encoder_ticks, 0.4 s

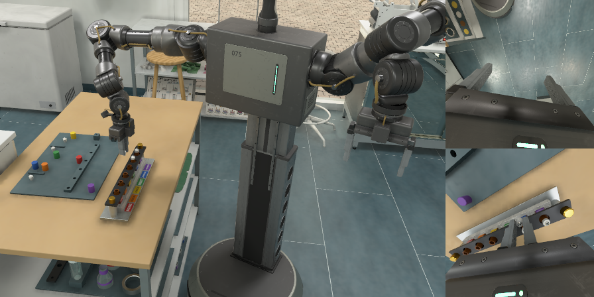R joints 53 86 -88 132 -64 -24 31, 249 -469 119, 1 0 -100, -99 -15 -1, 14. L joints -21 137 25 110 -69 39 137, 436 436 481, 0 0 -100, 0 100 0, 110. Torso joints 851. Base. Camera 1307 474 990, -77 -37 -52, -46 89 4
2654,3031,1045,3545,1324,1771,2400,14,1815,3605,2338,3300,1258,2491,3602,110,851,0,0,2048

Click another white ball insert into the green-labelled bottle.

2737,2898,1006,3555,1231,1753,2564,8,1816,3603,2338,3305,1258,2488,3606,110,853,0,0,2048
